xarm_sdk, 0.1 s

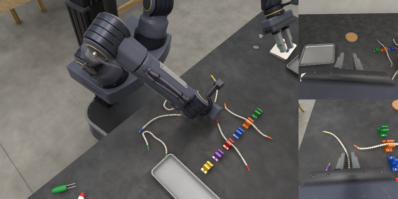R 510 -50 16, 9 67 -73, 99 -13 0, 18. L 617 242 147, 72 -27 -64, -35 -94 0, 27. Camera 640 -595 793, -35 44 -82, 79 61 -1
right.set_servo_cartesian([509.8, -50.3, 15.6, 179.9, -42.8, 82.5])
right.set_gripper_position(137)
left.set_servo_cartesian([617.0, 241.7, 147.1, -179.8, -49.9, -20.9])
left.set_gripper_position(205)

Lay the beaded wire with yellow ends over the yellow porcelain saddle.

right.set_servo_cartesian([509.0, -49.9, 14.9, 179.8, -42.8, 82.6])
right.set_gripper_position(0)
left.set_servo_cartesian([617.0, 242.0, 147.0, -179.7, -49.8, -20.9])
